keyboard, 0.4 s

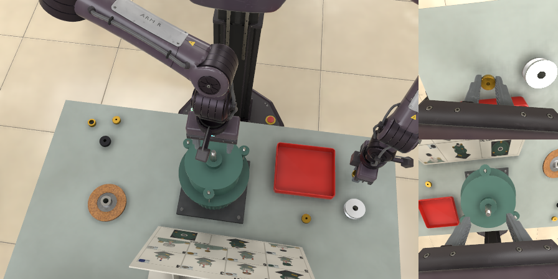R -5 868 392, 0 100 0, -99 0 15, 65. L 424 1138 418, 0 100 0, -32 0 -95, 24. Base. Camera 1178, -2 90 43, 100 2 0

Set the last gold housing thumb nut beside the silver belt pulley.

R> f32 L> d1 f14 x11
